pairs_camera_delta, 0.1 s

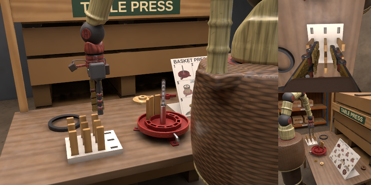R -151 57 960, 3 94 33, 34 30 -89, 30. Base. Camera 526, -2 -95 -32

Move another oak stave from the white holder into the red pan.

position x=-9 y=+11 z=-3 rotation rx=-0.2 ry=+0.7 rz=+0.9 | base forward=+0 left=+0 turn_left=+0.0
